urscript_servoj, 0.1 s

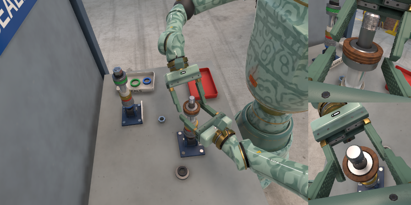R joints 79 16 -78 92 -100 64 -50, 438 120 1022, -13 74 -66, 99 17 0, 76. L joints 92 61 -131 117 58 40 166, 436 128 993, 45 -89 -5, -89 -45 0, 75. Torso joints 342. Base. Camera 564 537 1562, -1 -65 -76, -98 15 -12
servoj([1.3786, 0.2804, -1.3659, 1.6128, -1.7434, 1.1137, -0.8735]) # right
rq_move(78) # right
servoj([1.6143, 1.0678, -2.2916, 2.0475, 1.0046, 0.7064, 2.8958]) # left
rq_move(81) # left
set_torso([0.342])
set_base([0.000, 0.000, 0.0000])

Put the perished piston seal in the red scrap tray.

servoj([1.3786, 0.2703, -1.3677, 1.6043, -1.7453, 1.1119, -0.8711]) # right
rq_move(171) # right
servoj([1.6162, 1.0616, -2.2853, 2.0498, 1.0245, 0.6894, 2.8885]) # left
rq_move(174) # left
set_base([0.000, 0.000, -0.0001])
